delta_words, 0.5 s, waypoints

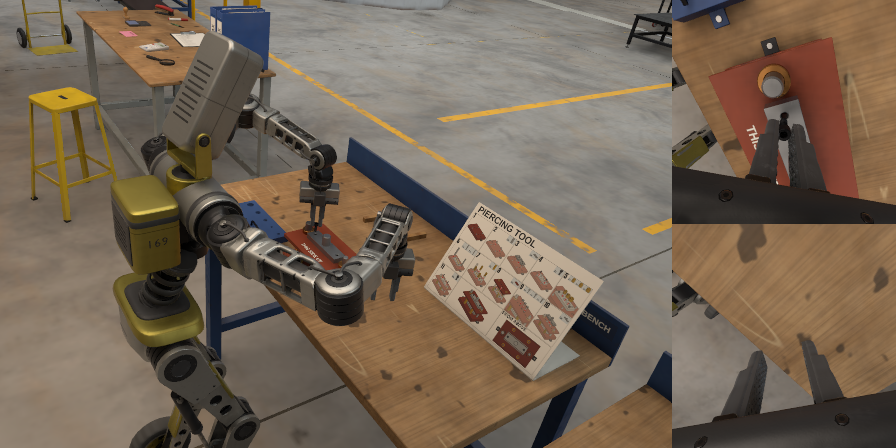R 199 840 1094, 0 100 0, 100 0 6, 35. L 33 876 1462, 0 100 0, 100 0 5, 11. Base. Camera 1032, 5 51 86, 99 -10 0

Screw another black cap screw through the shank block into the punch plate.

L right 1 down 10 away 1 tipaway 2 close 11 B500500500
